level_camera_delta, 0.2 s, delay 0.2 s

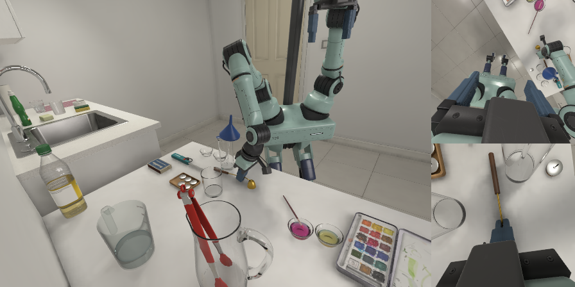R 52 493 687, -27 93 26, 68 0 73, 3. L 345 14 705, 0 100 0, -100 0 -4, 94. Camera 1266, -4 43 90, 100 10 0

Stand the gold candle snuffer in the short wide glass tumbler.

R518466468500500500497
